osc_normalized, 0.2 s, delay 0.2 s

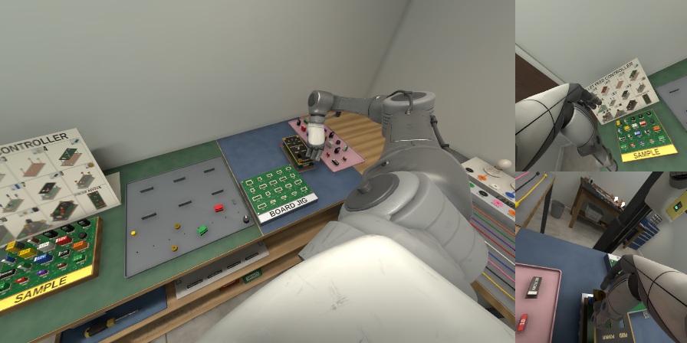R 420 -617 59, 1 0 -100, -68 73 -1, 14, tips 16 30 122, 18 72 124, 7 47 80, -11 43 71. L 580 344 417, 0 0 -100, -100 0 0, 104, tips 9 10 133, 25 -112 135, 6 -113 135, -11 -113 131. Base. Head -39 48. Camera 116 -51 638, 51 -42 -75, -63 -77 0

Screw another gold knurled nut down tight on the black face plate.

[-0.006, 0.005, 0.004, 0.004, 0.013, 0.071, 0.73, 0.000, 0.000, 0.000, 0.000, 0.000, 0.000, 0.000, 0.000, 0.000, 0.000, 0.000, 0.000, -0.001, 0.002, 0.000, 0.000, 0.000, 0.000, -1.00, 0.000, 0.000, 0.000, 0.000, 0.000, 0.000, 0.000, 0.000, 0.000, 0.000, 0.000, 0.000, 0.000, 0.000, 0.000, 0.000, 0.000]
